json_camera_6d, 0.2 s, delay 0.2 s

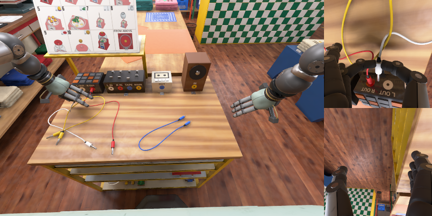R 405 6 599, 11 36 92, -99 8 9, 126, tips 0 -75 145, 23 74 147, 0 74 147, -23 74 147. L -435 -36 671, 25 53 81, -95 -2 31, 6, tips 0 14 129, 23 -78 145, 0 -10 131, -23 -79 145. Base. Camera 542, 0 -64 -77
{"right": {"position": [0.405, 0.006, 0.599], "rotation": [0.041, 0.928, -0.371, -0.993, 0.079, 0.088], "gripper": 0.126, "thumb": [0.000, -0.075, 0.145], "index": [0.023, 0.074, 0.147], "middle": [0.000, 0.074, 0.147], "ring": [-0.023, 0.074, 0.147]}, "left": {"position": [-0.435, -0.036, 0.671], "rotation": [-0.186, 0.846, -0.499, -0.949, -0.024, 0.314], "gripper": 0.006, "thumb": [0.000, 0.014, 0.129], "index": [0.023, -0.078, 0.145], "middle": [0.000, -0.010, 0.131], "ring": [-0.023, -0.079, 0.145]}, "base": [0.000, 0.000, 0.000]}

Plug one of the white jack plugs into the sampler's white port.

{"right": {"position": [0.406, 0.006, 0.599], "rotation": [0.040, 0.927, -0.372, -0.993, 0.078, 0.088], "gripper": 0.126, "thumb": [0.000, -0.075, 0.145], "index": [0.023, 0.074, 0.147], "middle": [0.000, 0.074, 0.147], "ring": [-0.023, 0.074, 0.147]}, "left": {"position": [-0.441, -0.044, 0.695], "rotation": [-0.059, 0.841, -0.539, -0.944, 0.129, 0.303], "gripper": 0.000, "thumb": [0.000, 0.000, 0.121], "index": [0.023, -0.074, 0.146], "middle": [0.000, 0.012, 0.116], "ring": [-0.023, -0.076, 0.146]}, "base": [0.000, 0.000, 0.000]}
